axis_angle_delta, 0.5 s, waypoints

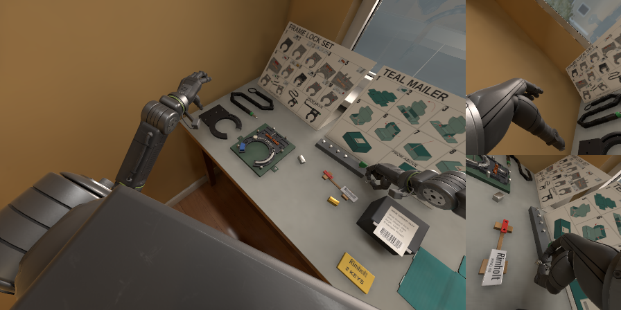R 519 -303 831, 0 0 -100, 91 41 0, 0, tips 14 29 90, 16 46 92, 5 38 54, -8 35 48, -18 35 43. L 520 310 998, 70 0 -71, -71 -1 -70, 81, tips 13 10 103, 18 -89 104, 3 -90 105, -11 -90 102, -24 -88 86. Base. Camera 116 27 1368, 49 22 -84, 40 -91 0

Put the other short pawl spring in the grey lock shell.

right position: 5.1 20.4 1.9; rotation: 0.02 0.00 1.00 22.5; gripper: 0.0; thumb: 0.1 0.4 -0.1; index: 0.0 -0.5 -0.3; middle: 0.0 0.0 0.0; ring: 0.0 -0.1 0.0; little: 0.1 -0.1 0.1
left position: 0.0 0.1 0.0; rotation: -0.62 0.78 0.05 0.1; thumb: 0.0 0.0 0.0
base: 0.0 0.0 0.0
